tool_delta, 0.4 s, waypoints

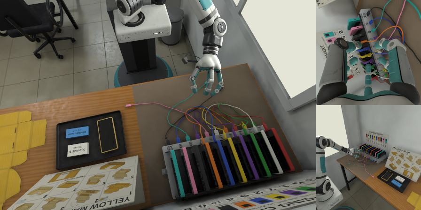R 179 607 317, -16 50 -85, 91 41 7, 62, tips 0 -39 147, 37 -12 147, 23 31 147, -23 31 147, -37 -12 146. Base. Camera 1599, -2 92 39, 100 2 0

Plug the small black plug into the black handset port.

R519563472505535563501t500500500i500500500m499500500r499501500l499500500 B500500500
